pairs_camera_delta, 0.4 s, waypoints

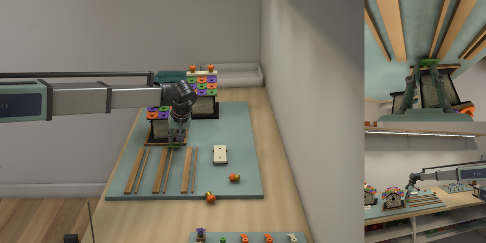R -23 66 1721, -12 68 72, -99 -4 -13, 24. Base. Camera 730, -5 -93 -36

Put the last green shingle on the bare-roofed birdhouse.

position x=+0 y=+1 z=+0 grip=-24
